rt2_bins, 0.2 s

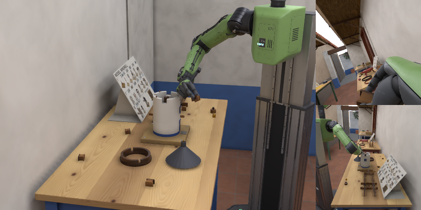R 361 -199 1048, 26 88 -39, 91 -9 40, 11, tips 16 29 124, 16 64 125, 7 45 63, -10 43 56. Base. Camera 1763 893 1643, -69 -65 -34, -68 73 0

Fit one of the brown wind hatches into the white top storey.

0 127 114 133 118 133 155 255 128 128 128 128 128 128 128 128 128 128 128 128 128 128 128
